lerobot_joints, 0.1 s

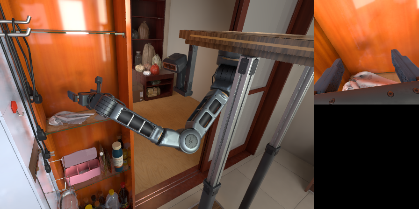R joints -111 52 46 85 -95 -50 -125, 589 669 1281, 96 28 -7, 27 -95 -18, 94. Torso joints 494. Camera -186 720 1589, 76 -47 -45, -50 -86 5
{"j1.pos": -111.0, "j2.pos": 51.9, "j3.pos": 45.8, "j4.pos": 85.5, "j5.pos": -94.9, "j6.pos": -50.4, "j7.pos": -124.8, "grip.pos": 100, "t1.pos": 494.4}

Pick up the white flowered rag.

{"j1.pos": -110.7, "j2.pos": 58.4, "j3.pos": 48.9, "j4.pos": 82.7, "j5.pos": -92.0, "j6.pos": -56.6, "j7.pos": -134.6, "grip.pos": 100, "t1.pos": 494.4}
